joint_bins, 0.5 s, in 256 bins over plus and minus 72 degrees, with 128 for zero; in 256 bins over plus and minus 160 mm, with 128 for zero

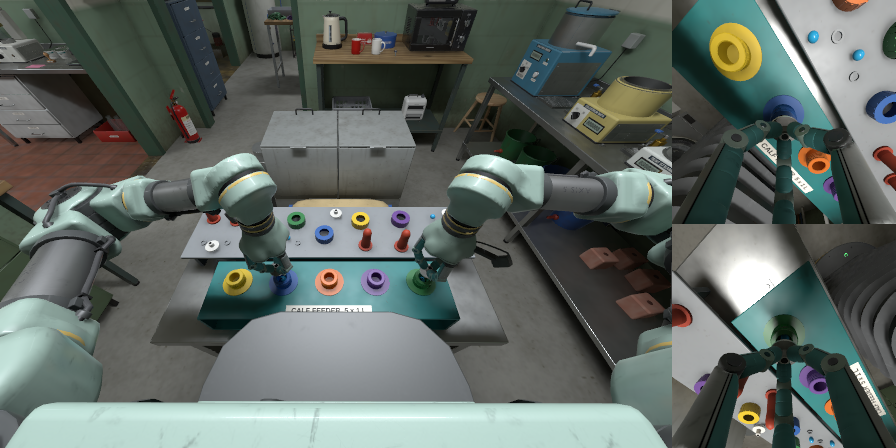R joints 87 52 -89 136 -128 111 114, 352 -214 165, 0 0 -100, -42 91 0, 7, tips 0 -11 146, 10 6 146, -10 6 146. L joints 75 36 -73 133 -142 131 42, 356 137 165, 0 1 -100, 100 -9 0, 8, tips 0 12 146, 10 -5 146, -11 -6 146. Torso joints 368. Base. Head 0 50. Camera 103 -1 618, 64 0 -77, 0 -100 0

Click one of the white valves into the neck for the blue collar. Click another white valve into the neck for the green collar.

128 128 128 128 128 128 128 0 128 128 128 128 128 128 128 128 128 127 128 129 128 129 127 128 0 128 128 128 128 128 128 128 128 128 128 128 128 128 128 128
